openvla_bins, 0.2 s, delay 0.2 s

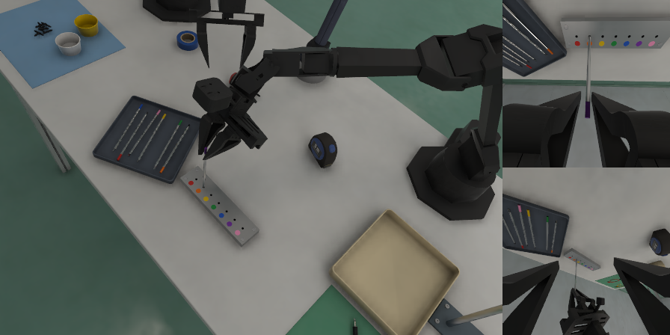R -56 -223 779, -6 92 38, 99 -1 17, 66. L -87 -28 679, -59 72 36, 64 69 -34, 13. Camera 713, 14 -53 -84

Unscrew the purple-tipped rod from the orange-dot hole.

128 128 128 128 128 128 255 128 132 133 119 159 173 49
